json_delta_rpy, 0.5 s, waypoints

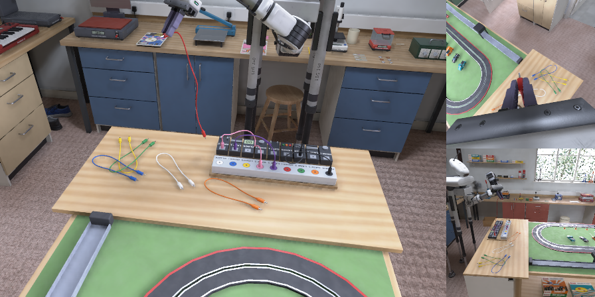R 730 -383 548, 52 -37 -77, -59 -81 -1, 12. Base. Camera 1771 -43 890, -80 -12 -58, -17 99 2

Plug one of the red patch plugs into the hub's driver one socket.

{"arm": {"position": {"x": 1.1, "y": 0.1, "z": -1.1}, "rotation": {"roll": 0.0, "pitch": 0.1, "yaw": 0.0}, "grip": 0.00}, "base": {"forward": 0.1, "left": 0.0, "turn_left": 0.0}}
